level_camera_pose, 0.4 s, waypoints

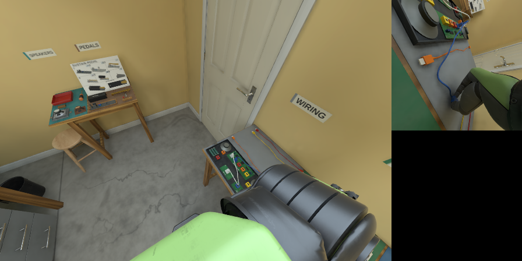R 554 821 306, 43 85 31, -62 2 78, 3, tips 14 34 124, 16 60 125, 7 44 67, -10 41 59. Base. Head -29 52. Camera 836, 0 78 62, 100 0 0
R639705327543585531438502578003t500500500i500500500m500500500r500500500 B500500500 E500500

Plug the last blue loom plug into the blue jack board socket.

R638707326543585529439504579002t500499500i500501500
